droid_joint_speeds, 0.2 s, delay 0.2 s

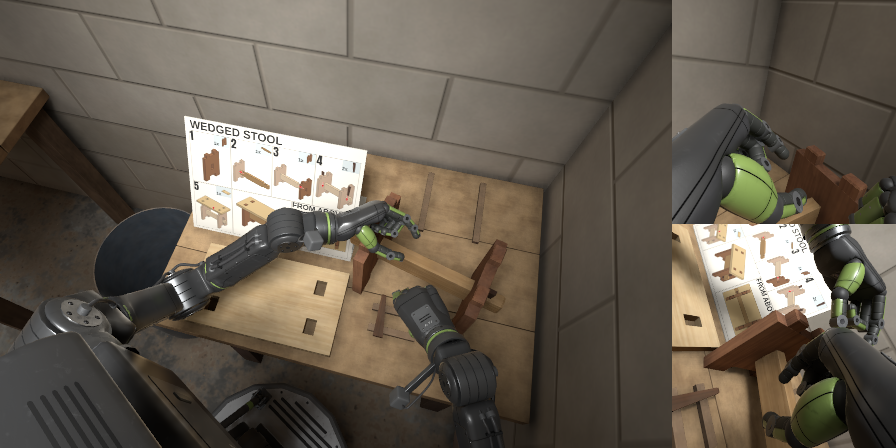R joints 41 44 -41 117 70 -59 -25, 462 -86 208, 31 17 -93, 26 93 26, 19, tips 15 23 124, 15 71 126, 7 43 74, -10 40 66, -21 39 59. L joints 26 14 -24 113 34 -49 48, 533 -11 284, 24 -83 -50, -93 -5 -37, 20, tips 15 -22 125, 15 -71 126, 6 -43 74, -10 -40 66, -21 -39 60. Torso joints 475. Base. Camera 203 -159 1036, 33 32 -89, 67 -74 -2

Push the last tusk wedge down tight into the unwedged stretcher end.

[0.05, -0.17, -0.28, -0.26, 0.22, -0.07, -0.81, 0.80, 0.000, 0.000, 0.000, 0.000, 0.000, 0.000, 0.000, 0.000, 0.000, 0.000, 0.000, 0.000, 0.000, 0.000, 0.000, -0.41, -0.09, 0.29, 0.12, -0.19, 0.38, 0.37, 0.79, 0.000, 0.000, 0.000, 0.000, 0.000, 0.000, 0.000, 0.000, 0.000, 0.000, 0.000, 0.000, 0.000, 0.000, 0.000, 0.001, 0.000, 0.000, 0.00]
